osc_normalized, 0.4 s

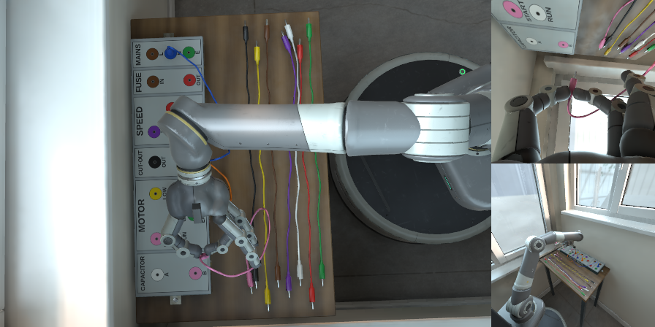R 713 0 164, 29 73 -63, -94 35 -2, 3, tips 0 -17 160, 30 94 176, 0 10 159, -30 95 177. Base. Camera 614 12 1373, -4 -11 -99, -90 43 -1

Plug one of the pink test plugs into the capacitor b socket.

[0.231, 0.135, -0.183, 0.000, 0.000, 0.000, 1.00, 0.000, 0.005, -0.010, 0.000, 0.000, 0.000, 0.000, -0.008, -0.007, 0.000, 0.000, 0.000, 0.000, 0.000, 0.000]
